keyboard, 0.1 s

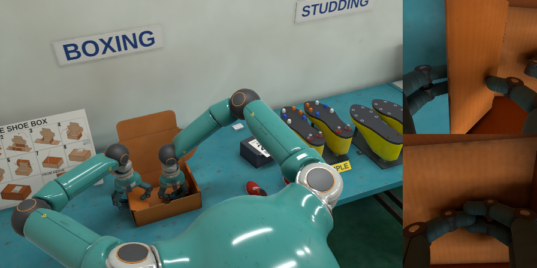R -158 949 893, -5 99 11, 95 1 32, 0, tips 0 -2 127, 12 1 129, -12 1 126. L -284 898 833, 5 100 9, 94 -8 32, 41, tips 0 28 129, 12 -29 133, -12 -30 133. Base. Camera 949, -3 59 80, 100 6 0

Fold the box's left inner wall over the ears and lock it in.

L> d1 f8 j1 x4 thumb 0 -6 -3 index 0 7 -4 middle 0 7 -5
